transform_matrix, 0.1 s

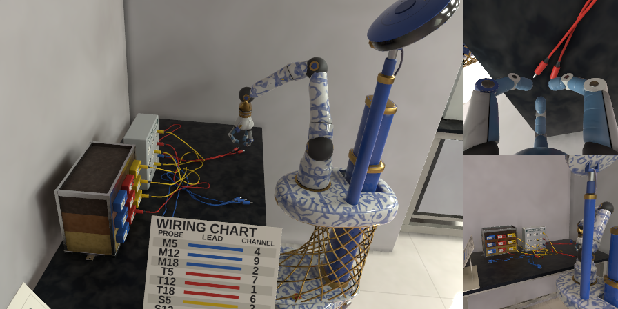R 330 -284 47, -1 -2 -100, 49 -87 1, 30, tips 0 -23 133, 20 11 133, -20 12 133. Base. Camera 710 1411 990, -17 -85 -50, -99 15 7
matrix: 0.873 0.487 -0.009 0.330 0.487 -0.873 -0.020 -0.284 -0.018 0.013 -1.000 0.047; gripper: 0.030; thumb: 0.000 -0.023 0.133; index: 0.020 0.011 0.133; middle: -0.020 0.012 0.133
base: 0.000 0.000 0.000

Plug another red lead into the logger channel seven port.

matrix: 0.837 0.547 -0.008 0.340 0.547 -0.837 -0.020 -0.274 -0.018 0.013 -1.000 0.019; middle: -0.020 0.012 0.132
